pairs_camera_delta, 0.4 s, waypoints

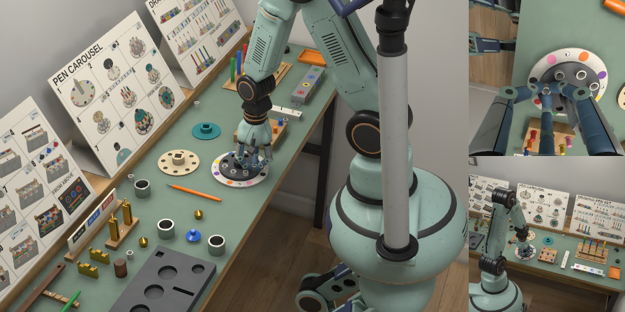R 53 23 1850, 0 79 62, -80 -37 47, 10, tips 0 -14 146, 11 6 146, -10 5 146. Base. Camera 1187, 0 -79 -61

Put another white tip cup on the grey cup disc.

position x=+0 y=+0 z=+0 rotation rx=+0.0 ry=-0.1 rz=-0.2 grip=+3 thumb thumb_x=+0 thumb_y=-2 thumb_z=+0 index index_x=+2 index_y=+1 index_z=+0 middle middle_x=-2 middle_y=+1 middle_z=+0 | base forward=+0 left=+0 turn_left=+0.0
